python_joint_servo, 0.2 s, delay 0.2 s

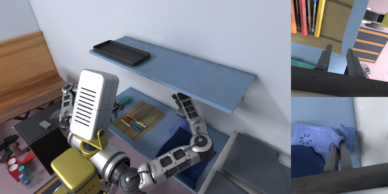R joints 111 34 -102 84 -89 78 -39, 574 -167 113, 37 0 -93, 93 -1 37, 7. L joints 94 61 -78 134 103 -100 -16, 304 207 62, 0 0 -100, -100 1 0, 33. Torso joints 187. Base. Camera -152 -477 873, 59 51 -63, 64 -76 -3
right.servo_j([1.942, 0.586, -1.778, 1.464, -1.556, 1.361, -0.685])
right.gripper.move(0.007)
left.servo_j([1.645, 1.066, -1.355, 2.344, 1.795, -1.749, -0.279])
left.gripper.move(0.033)
torso.move(0.187)
base.move(0.000, 0.000, 0.000)

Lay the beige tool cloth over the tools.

right.servo_j([1.887, 0.498, -1.780, 1.326, -1.521, 1.376, -0.740])
right.gripper.move(0.006)
